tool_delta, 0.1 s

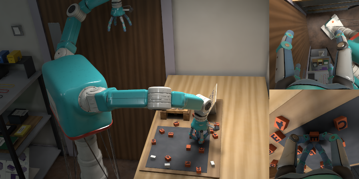R 204 1061 1303, -7 100 5, -99 -6 -8, 22, tips 0 -22 122, 24 0 122, 0 13 119, -12 0 119. L -165 674 1962, 0 100 0, 44 0 -90, 126, tips 0 73 123, 73 0 123, 0 -73 123, -73 0 123. Base. Camera 1092, -5 50 87, 99 11 0

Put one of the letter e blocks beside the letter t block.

R500500500500500500484t500507497i488500496m500497499r503500499 L500500500 B500500500
